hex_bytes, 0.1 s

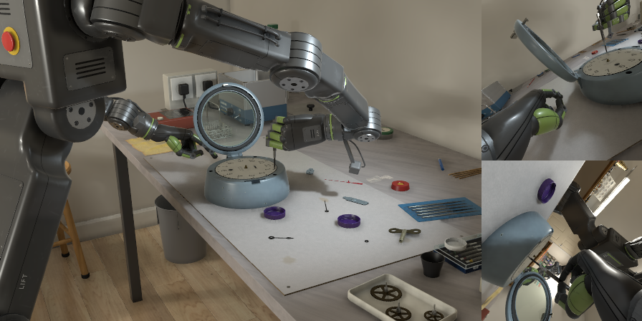R 54 405 1343, -65 6 76, -75 10 -65, 0, tips 16 36 106, 19 52 108, 7 45 63, -10 43 56, -22 42 51. L -150 528 1491, 36 93 -9, -88 31 -36, 0, tips 33 -78 94, 29 -110 122, 5 -40 64, -10 -38 59, -22 -37 54. Base. Camera 554, -1 33 94, 100 4 0

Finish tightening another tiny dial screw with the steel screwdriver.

800800800800800800FFF800800800800800800800800800800800800800800800800800800800800800FFF800800800800800800800800800800800800800800800800800800
